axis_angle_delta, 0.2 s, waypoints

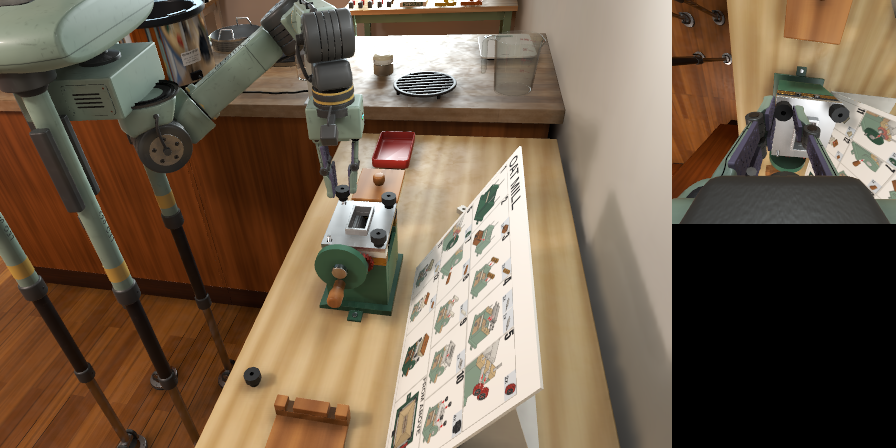R 632 -178 182, 0 0 -100, 100 -1 0, 23. Base. Camera 750 -908 645, -15 79 -60, 99 12 -9

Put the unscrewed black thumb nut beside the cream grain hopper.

position: -0.1 0.1 1.2; rotation: 0.01 -0.01 -1.00 0.8; gripper: 1.4
